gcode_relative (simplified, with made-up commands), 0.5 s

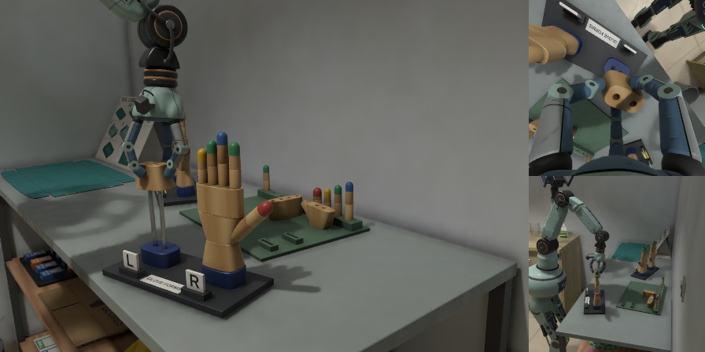R 384 -91 195, -13 -4 -99, -28 96 0, 41, tips 0 -27 145, 25 13 146, -26 14 146. Base. Camera 24 -882 372, 59 78 -22, 79 -61 -3

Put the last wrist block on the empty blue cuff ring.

G91 G1 X-0.8 Y2.1 Z-8.9 A1.1 B1.4 C-1.8 S25.7
